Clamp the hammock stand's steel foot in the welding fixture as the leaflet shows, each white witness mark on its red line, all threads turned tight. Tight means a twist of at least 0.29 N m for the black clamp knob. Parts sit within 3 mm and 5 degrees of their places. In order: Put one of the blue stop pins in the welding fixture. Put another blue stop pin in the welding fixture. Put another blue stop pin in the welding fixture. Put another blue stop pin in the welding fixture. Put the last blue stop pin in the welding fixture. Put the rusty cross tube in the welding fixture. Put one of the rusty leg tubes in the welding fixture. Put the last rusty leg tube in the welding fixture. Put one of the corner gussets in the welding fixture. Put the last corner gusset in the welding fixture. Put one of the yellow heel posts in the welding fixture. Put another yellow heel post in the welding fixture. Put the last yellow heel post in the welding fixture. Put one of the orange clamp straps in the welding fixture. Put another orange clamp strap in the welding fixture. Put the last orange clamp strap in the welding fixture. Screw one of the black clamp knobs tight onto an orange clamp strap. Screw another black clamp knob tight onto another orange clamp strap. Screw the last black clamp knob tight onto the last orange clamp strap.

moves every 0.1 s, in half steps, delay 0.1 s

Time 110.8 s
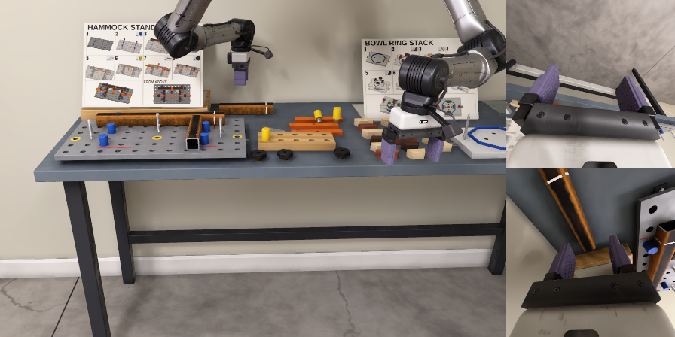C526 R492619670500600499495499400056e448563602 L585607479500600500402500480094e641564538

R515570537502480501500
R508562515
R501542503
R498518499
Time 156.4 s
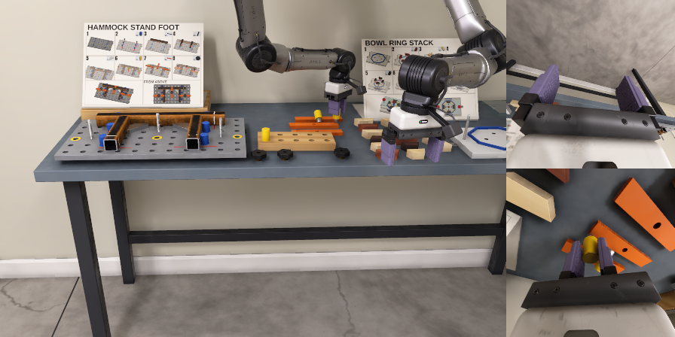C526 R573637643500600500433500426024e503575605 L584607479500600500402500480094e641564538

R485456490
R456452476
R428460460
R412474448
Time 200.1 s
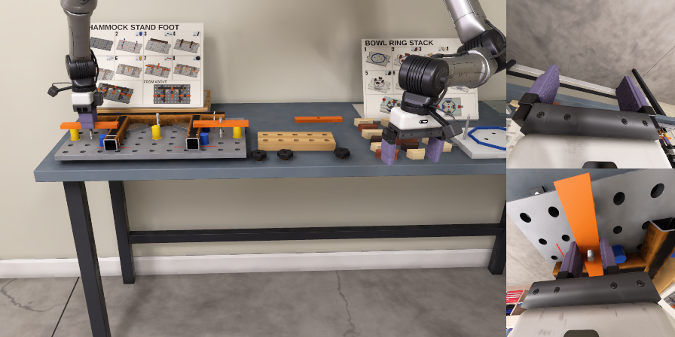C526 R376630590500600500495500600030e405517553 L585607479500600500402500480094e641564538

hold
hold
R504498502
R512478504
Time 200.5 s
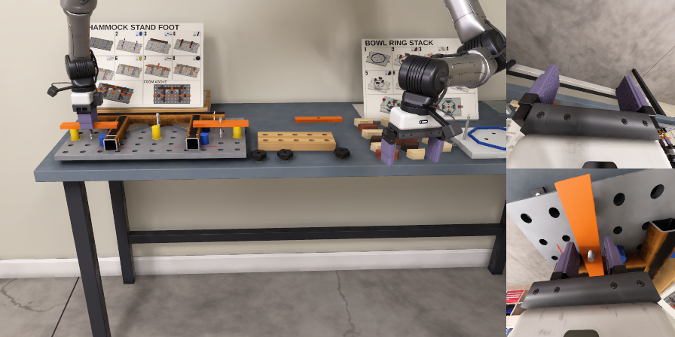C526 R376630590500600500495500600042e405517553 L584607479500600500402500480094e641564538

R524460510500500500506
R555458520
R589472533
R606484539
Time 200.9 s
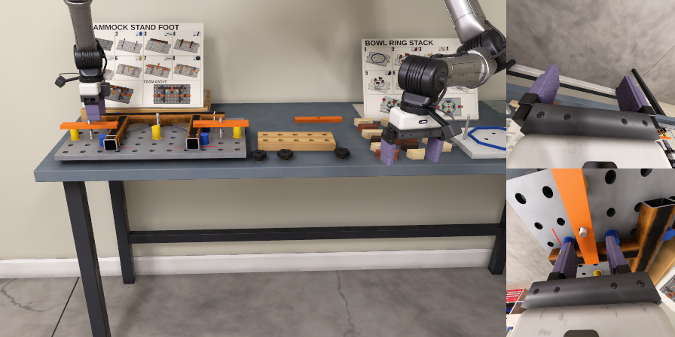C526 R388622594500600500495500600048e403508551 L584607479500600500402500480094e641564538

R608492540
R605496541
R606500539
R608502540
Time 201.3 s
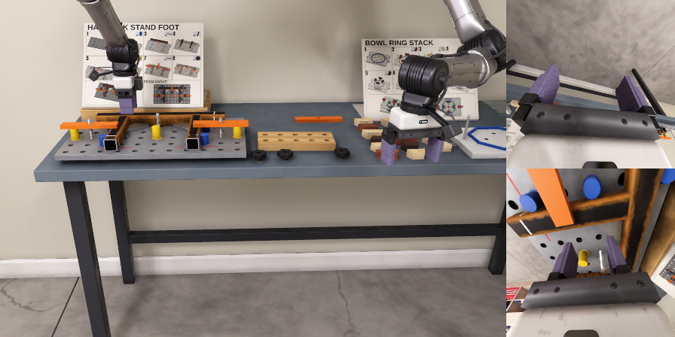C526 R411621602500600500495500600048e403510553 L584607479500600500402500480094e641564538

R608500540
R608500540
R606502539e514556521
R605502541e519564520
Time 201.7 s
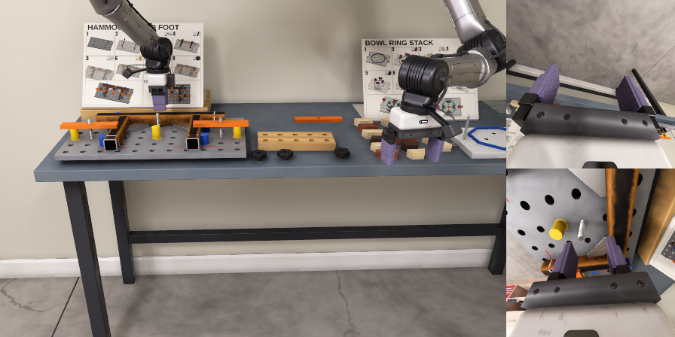C526 R434621611500600500495500600048e405520557 L584607479500600500402500480094e641564538

R606500539
R606500539
R605500541
R606500539
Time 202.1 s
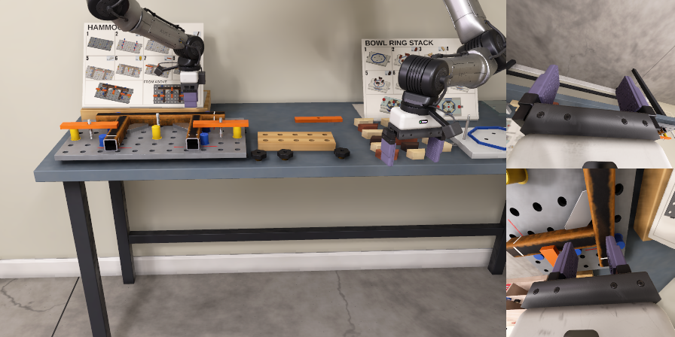C526 R457621619500600500495500600048e411535564 L584607479500600500402500480094e641564538

R606500539e546574543
R606502539500498500500
R606502539
R606500539
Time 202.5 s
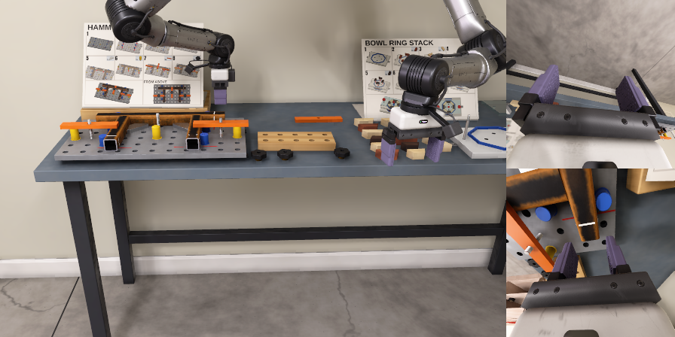C526 R477621626500600500494500600048e419547572 L585607479500600500402500480094e641564538

R606500539e568562556
R608500540e575560555
R606500539e579552557
R604500538e581544558
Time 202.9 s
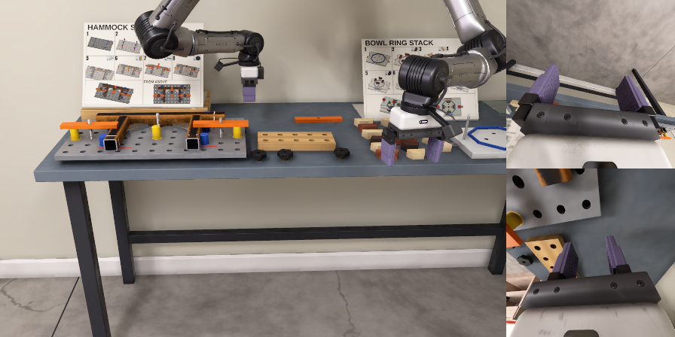C526 R500621634500600500494500600048e434560584 L585607479500600500402500480094e641564538

R605500541e585538558
R606500539e589534555
R606498539e592526554
R606500539e595520551
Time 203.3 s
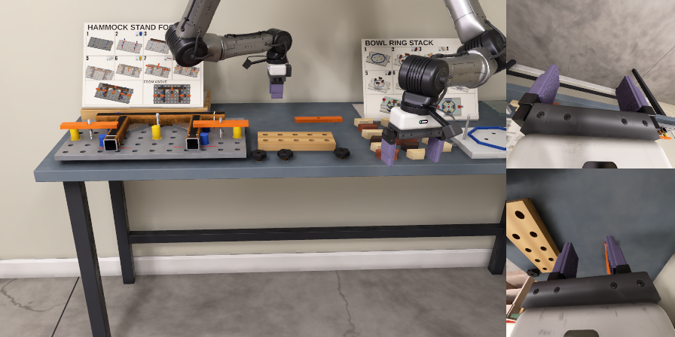C526 R526621643500600500494500600048e458570599 L584607479500600500402500480094e641564538

R606506539e597514548
R604514538e599510544
R599526538e599506538
R589546533
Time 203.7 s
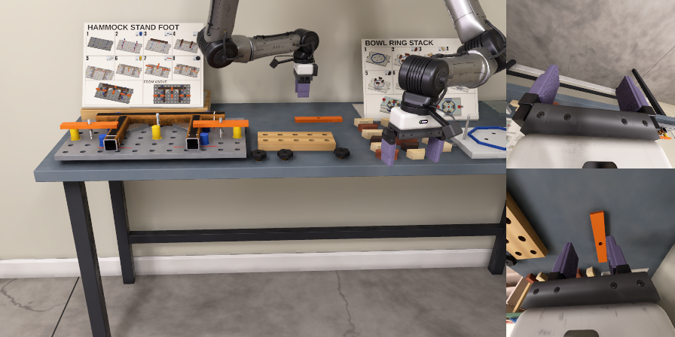C526 R549624652500600500494500600048e480573608 L584607479500600500402500480094e641564538

R572564526
R541564516
R517552506
R502530501
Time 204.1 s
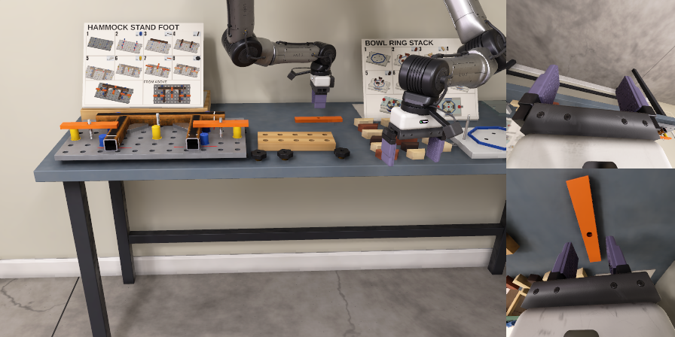C526 R559637655499600500494500600048e493573611 L585607479500600500402500480094e641564538

hold
hold
R499510497
R500520496
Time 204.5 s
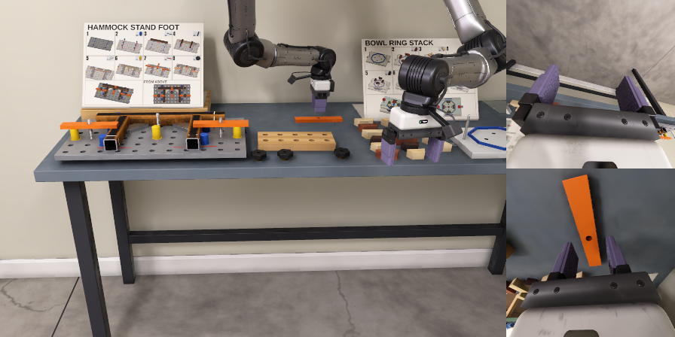C526 R559639655500600500494500600048e494573611 L584607479500600500402500480094e641564538

R502524496
R501520498
R501516498
R501514498
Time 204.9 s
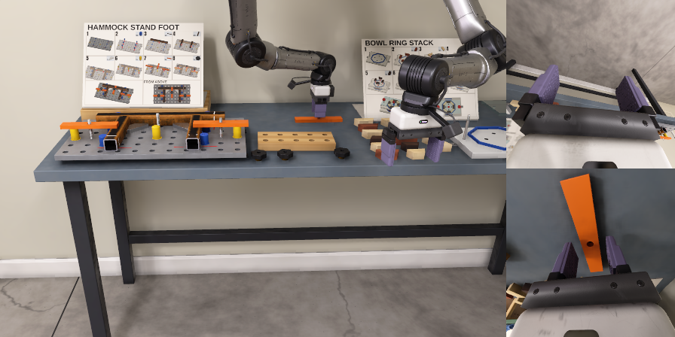C526 R559643655500600500494500600048e495573610 L584607479500600500402500480094e641564538

R500518500
R500522500
R501518498
R500510500
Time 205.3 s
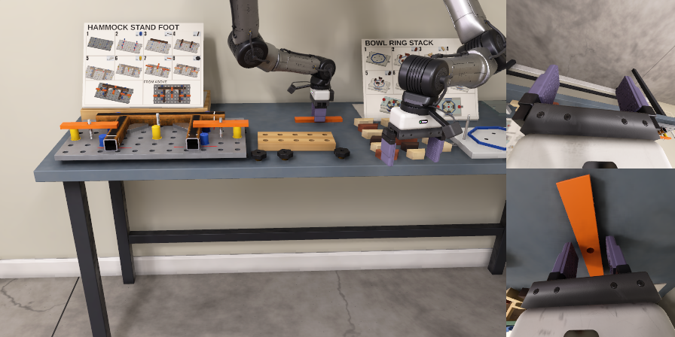C526 R560647654500600500494500600048e497573610 L584607479500600500402500480094e641564538

R500504500
hold
R500500500
R500500500500500500460
R498500499500500500460
R500500500500500500460
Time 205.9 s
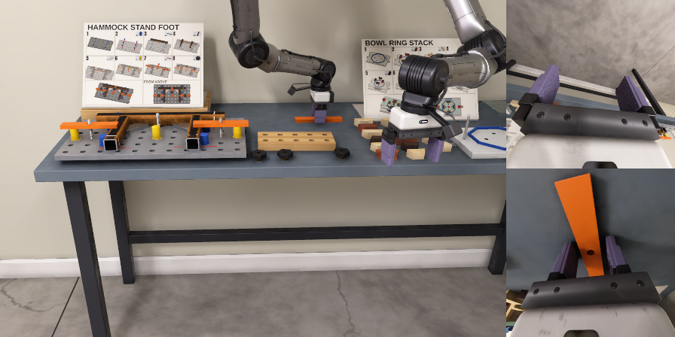C526 R560648654500600500494500600048e498573610 L584607479500600500402500480094e641564538

hold
R500500500500500500460
hold
R500496500
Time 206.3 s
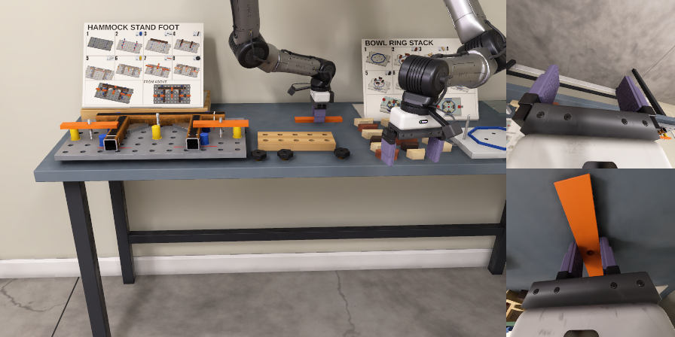C526 R560648654500600500494500600030e497573610 L585607479500600500402500480094e641564538

R498474499
R496446500e475500497
R487420498500504500500
R478404491500508500500
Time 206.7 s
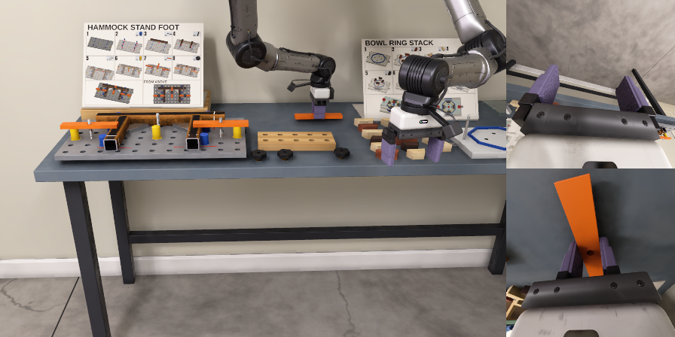C526 R559643654500600500494500600030e495573610 L584607479500600500402500480094e641564538

R456406485500516500500
R435418477500522500500
R417440470500528500500e404488486
R408460466498530499500
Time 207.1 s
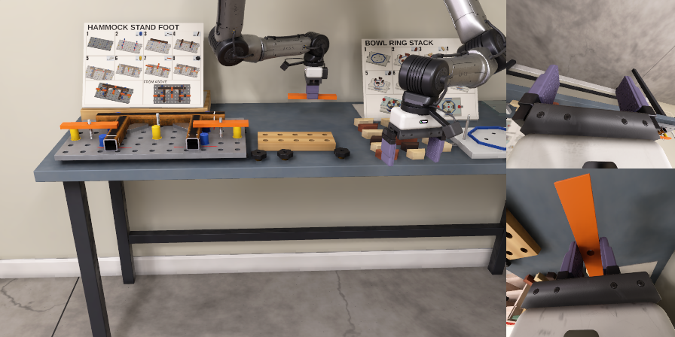C526 R548622650500600501508499600030e474571609 L584607479500600500402500480094e641564538

R402478463498532499500
R400488464500534500500
R399496461500536500500e400470464
R398498458499536502500e404466459
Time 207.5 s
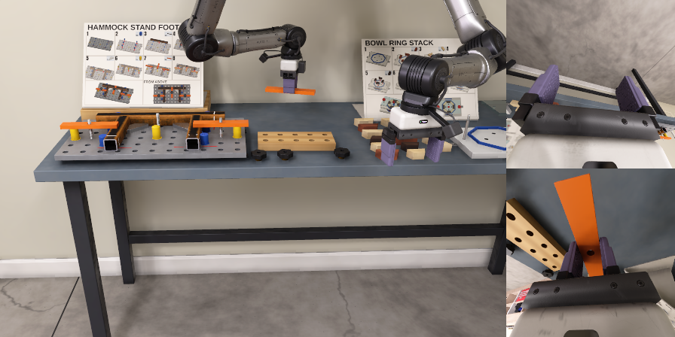C526 R530618644500600500529499596030e457567605 L584607479500600500402500480094e641564538

R399500461499534502500e408458457
R398498463500532500500e410450456
R399498461500534500500e414446453
R399498461500534500500e419444451
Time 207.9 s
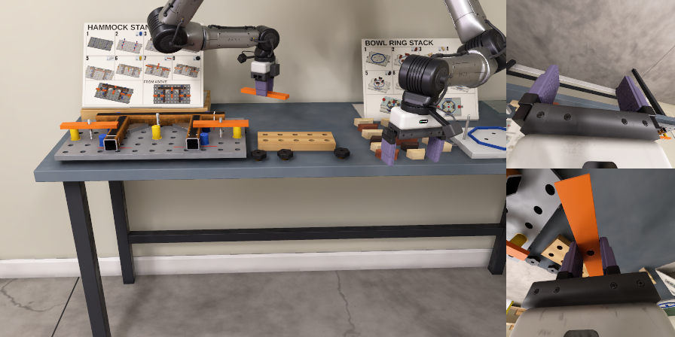C526 R508618635500600500553500585030e437558596 L585607479500600500402500480094e641564538

R400498464500534500500
R399498461500534500500
R399496461500532500500
R399498461499532502500
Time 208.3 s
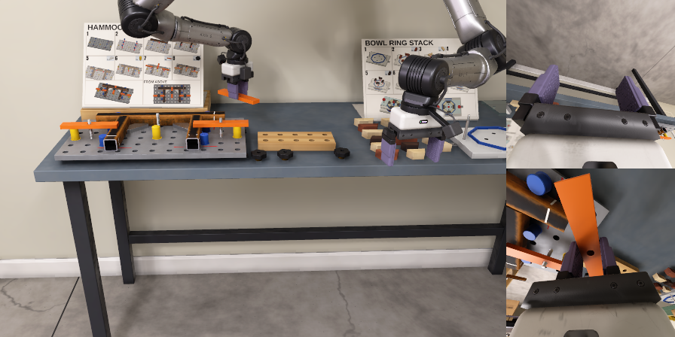C526 R483618626500600500575500566030e417541583 L584607479500600500402500480094e641564538

R399498461499534502500
R399498461500534500500e460436440
R399496461500534500500
R399496461500534500500
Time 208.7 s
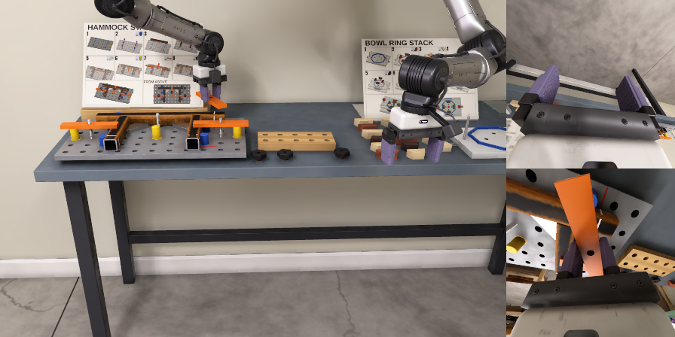C526 R464618619500600500588500548030e409530574 L585607479500600500402500480094e641564538

R398498463500534500500
R399500461500534500500
R403504461499532502500
R408506466499530502500
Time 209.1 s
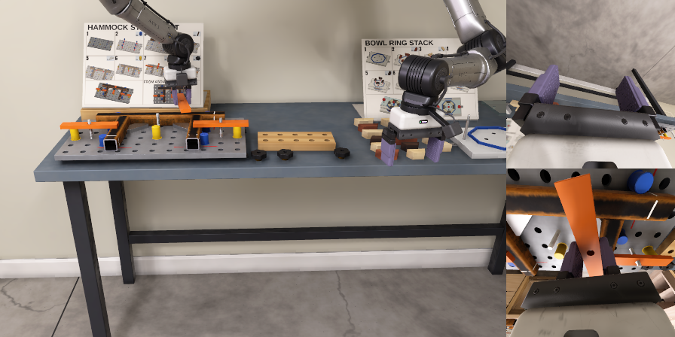C526 R439619610500600500598500521030e403514562 L585607479500600500402500480094e641564538

R430510474500524500500
R453512481500516500500
R479508492500508500500
R492502498
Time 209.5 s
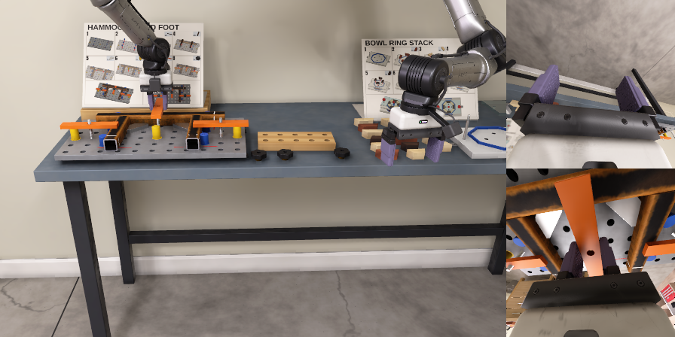C526 R426622605500600500600500506030e403511559 L585607479500600500402500480094e641564538

hold
hold
R502502501500502500500
R503506504
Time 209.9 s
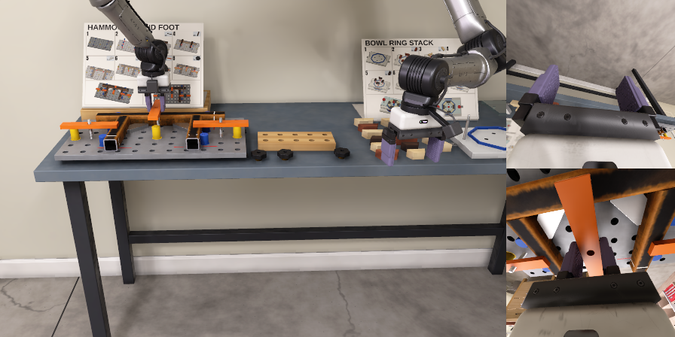C526 R425622605500600500600500505030e403512559 L585607479500600500402500480094e641564538

R501512503
R500514500
R500520500
R498526499
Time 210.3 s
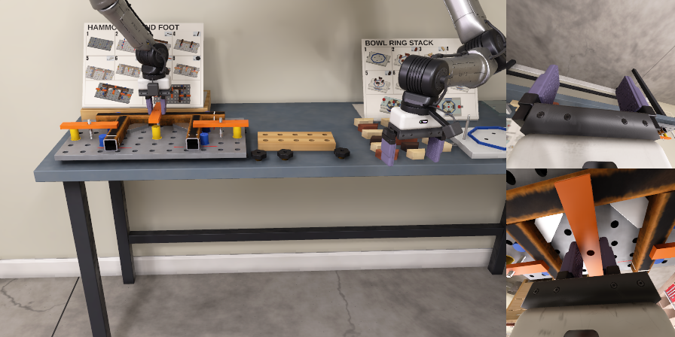C526 R426625605500600500600500504030e403514561 L585607479500600500402500480094e641564538

R500522500
R500514500
R500506500
hold
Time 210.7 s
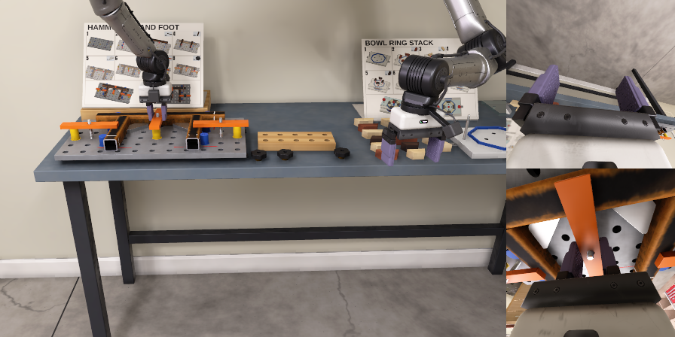C526 R426630605500600500600500505030e404517563 L585607479500600500402500480094e641564538

hold
R500502500500500500512
hold
hold
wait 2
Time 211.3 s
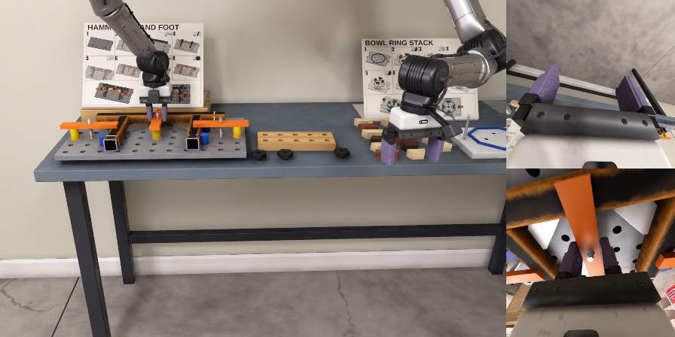C526 R426630605500600500600500505041e404517563 L584607479500600500402500480094e641564538

hold
R501488498
R505466498
R526450493500500500522
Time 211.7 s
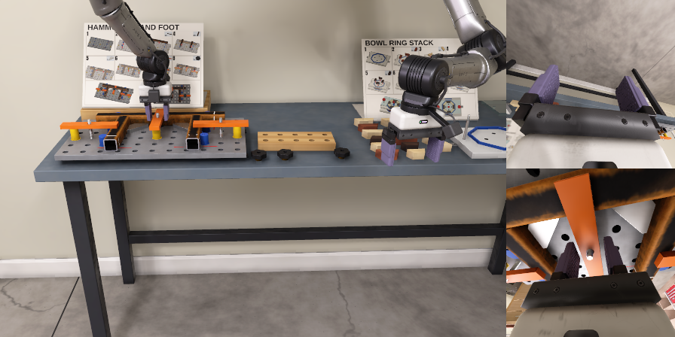C526 R426627605500600500600500504042e404515562 L585607479500600500402500480094e641564538

R555448483
R581460475
R595474471
R600486469
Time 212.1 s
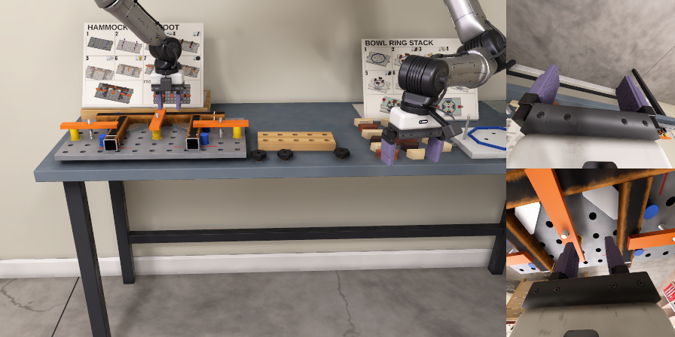C526 R442618600500600500600500504053e403512559 L584607479500600500402500480094e641564538

R600494469
R598498468e513548509
R598500468
R601502467
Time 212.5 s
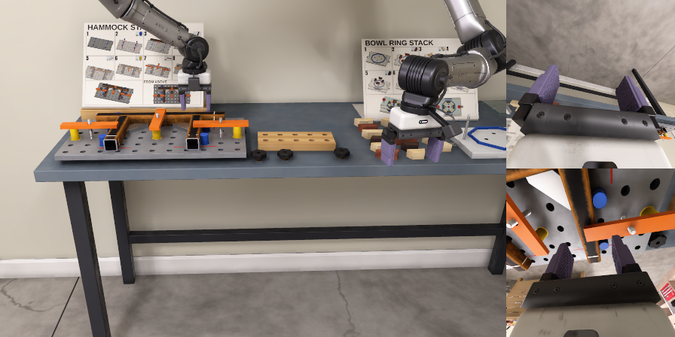C526 R463617593500600500600500505064e406522561 L584607479500600500402500480094e641564538

R600502469
R600500469
R601500467
R600500469e549584513
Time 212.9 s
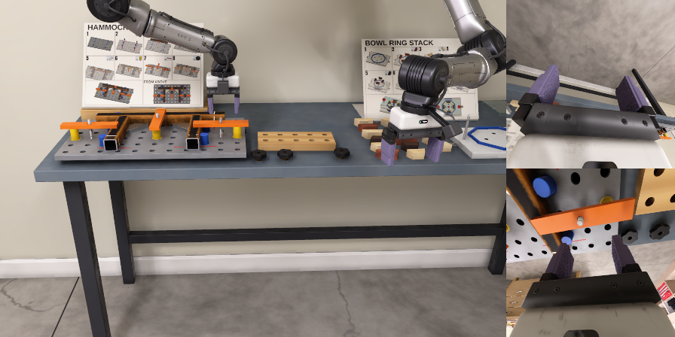C526 R485617585500600500600500505064e413538566 L584607479500600500402500480094e641564538

R597500470e558584509
R598504468
R600510469
R597522470
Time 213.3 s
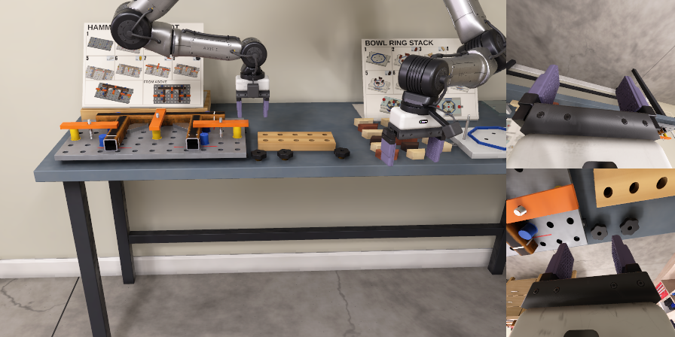C526 R506618579500600500600500505064e427556568 L584607479500600500402500480094e641564538

R590536471
R577554475e574560494
R560570483e563546491
R538572487
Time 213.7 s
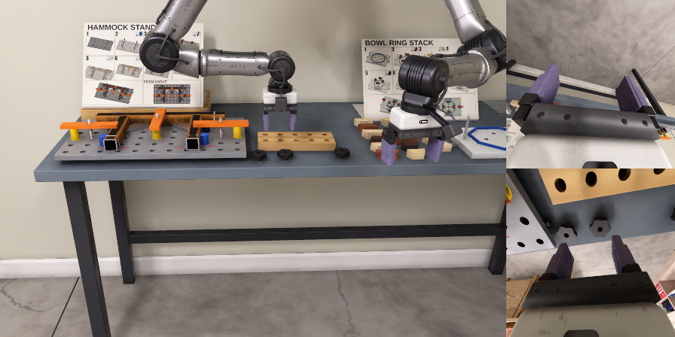C526 R523630573500600500600500505064e442569567 L585607479500600500402500480094e641564538

R517558493
R503536499
R500514500
R500502500
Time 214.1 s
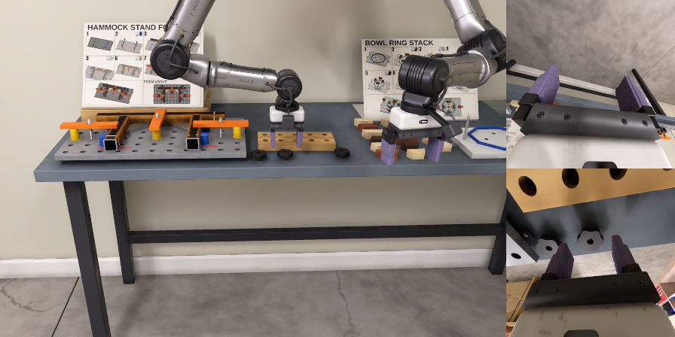C526 R525638572500600500600500504064e446572567 L584607479500600500402500480094e641564538

hold
hold
R498512499
R498526499
R498532499
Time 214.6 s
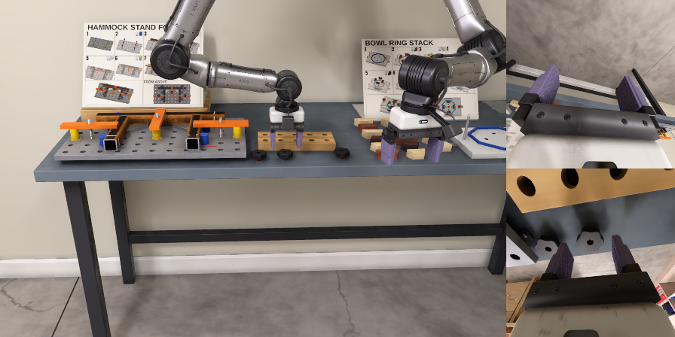C526 R525640572500600500600500504064e446572567 L584607479500600500402500480094e641564538

R500532500
R500526500
R501516498
hold
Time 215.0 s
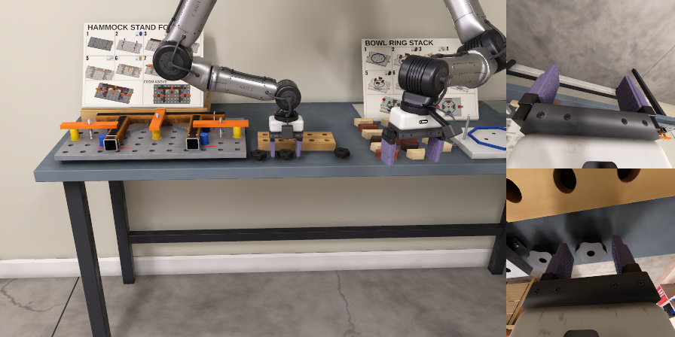C526 R525646572500600500600500504064e448573567 L584607479500600500402500480094e641564538

hold
R499500502500500500460
R499500502500500500460
R500500500500500500460
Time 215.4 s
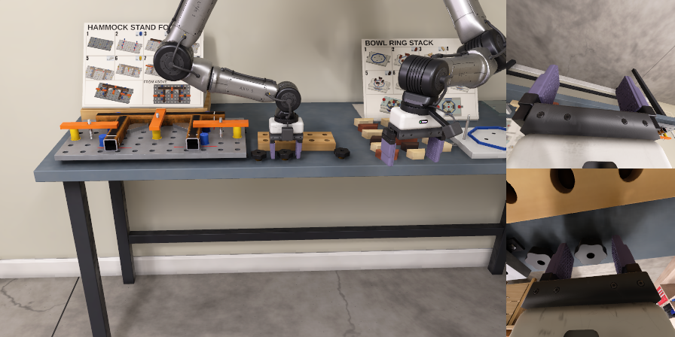C526 R525647572500600500600500504064e448573568 L584607479500600500402500480094e641564538

hold
R500500500500500500460
R500500500500500500460
R500500500500500500490
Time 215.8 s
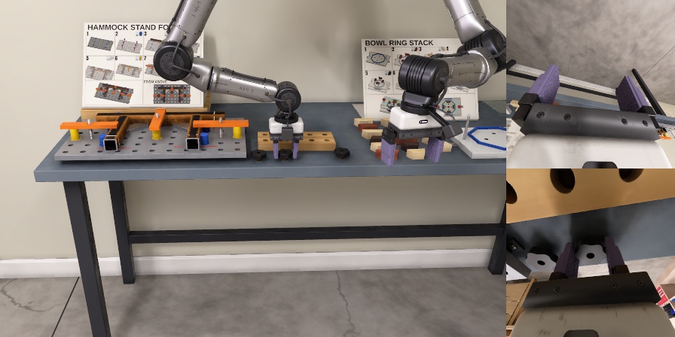C526 R525647572500600500600500504044e448573567 L584607479500600500402500480094e641564538

R500500500500500500490
R500496500500500500490
R498476499e493496492
R497454501e487492491
R489430504500498500500
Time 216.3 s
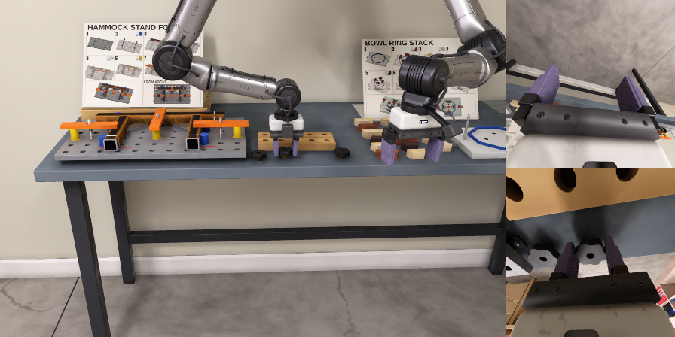C526 R525641572500600500600500505044e446572566 L584607479500600500402500480094e641564538

R482414509500496500500
R465412516499494502500
R451420523499492502500
R436438531500490500500e439452497
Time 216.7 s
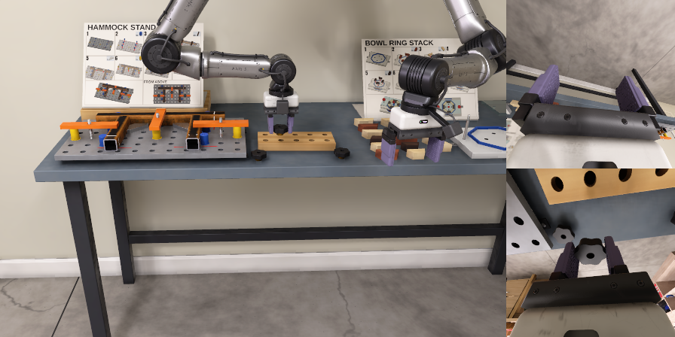C526 R518623575500600500600500509044e437566568 L585607479500600500402500480094e641564538

R422454535500488500500
R413472537500488500500
R410486542502486501500
R408498542500486500500
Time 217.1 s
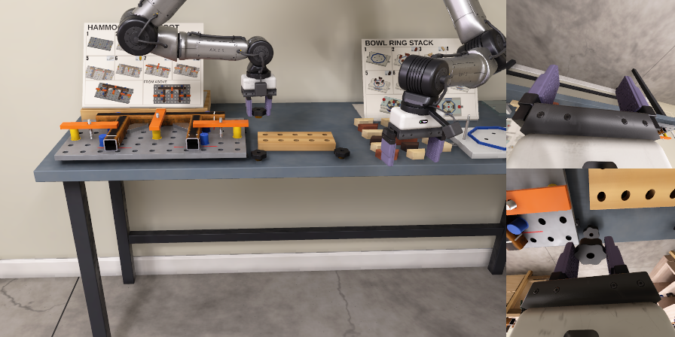C526 R500616583500600500598500518044e422551567 L584607479500600500402500480094e641564538

R411502541500486500500
R412506539500486500500
R419510538502488501500
R437514529502490501500e479464488
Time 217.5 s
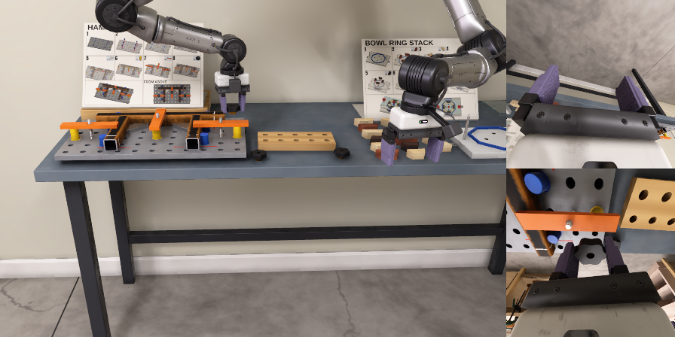C526 R481618592500600500596500528044e412537566 L584607479500600500402500480094e641564538

R460516518500494500500e491482491
R483510507
hold
R500500500
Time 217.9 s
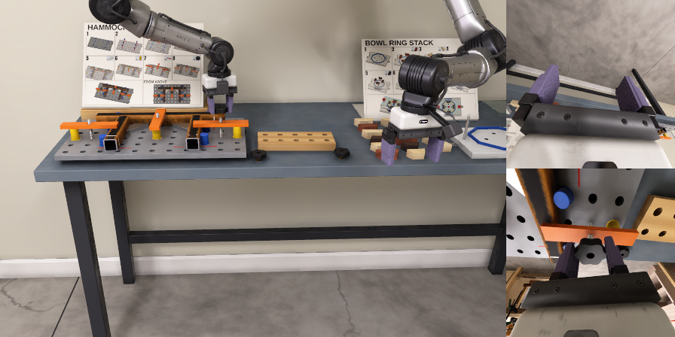C526 R476620595500600500595500530044e411534564 L584607479500600500402500480094e641564538

hold
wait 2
R501508498
R501516498
R501516498
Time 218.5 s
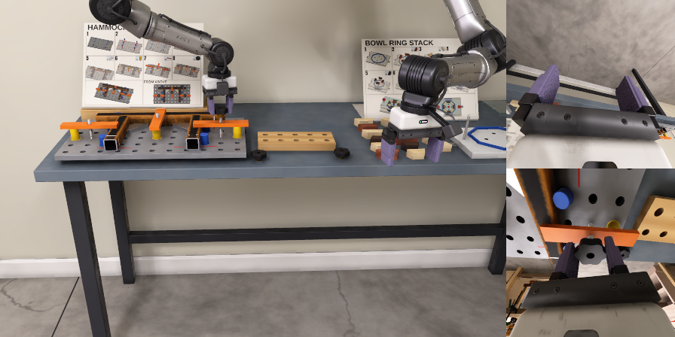C526 R476622595500600500595500530044e411535565 L584607479500600500402500480094e641564538

R500514500
R500514500
R500512500500508500500
R500506500500546500500
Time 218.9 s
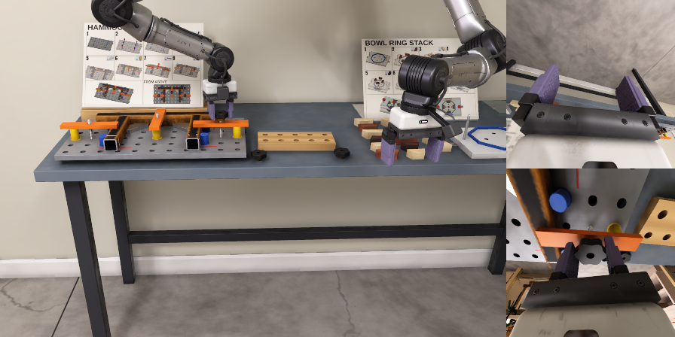C526 R476624595500600500595500530044e412536565 L584607479500600500402500480094e641564538

R500504500500586500500
R500504500500606500500e497494523
R500504500500612500500
R500504500500612500500
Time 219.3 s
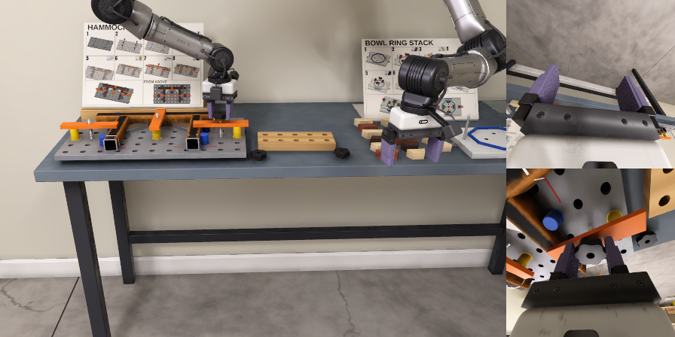C526 R476624595500600500591500459044e411535570 L584607479500600500402500480094e641564538

R500504500500604500500
R500504500500568500500
hold
hold
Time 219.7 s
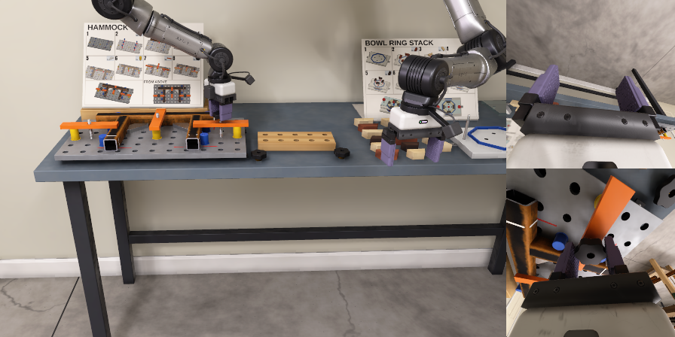C526 R476624595500600500560500420044e411533574 L584607479500600500402500480094e641564538

R500504500500502500500
hold
hold
R500504500500500500510
R500504500500500500505
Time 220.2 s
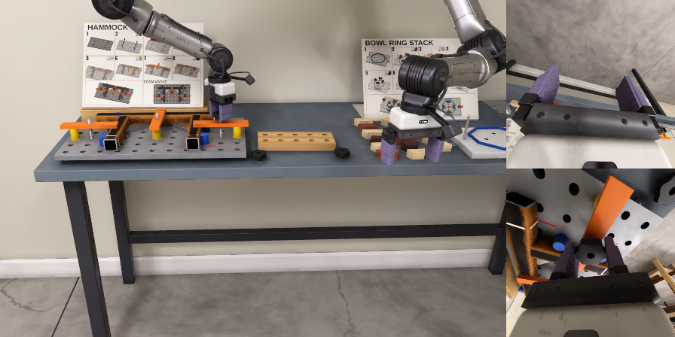C526 R476624595500600500560500420044e411533575 L584607479500600500402500480094e641564538

hold
hold
R504500502e503506495
R522498509
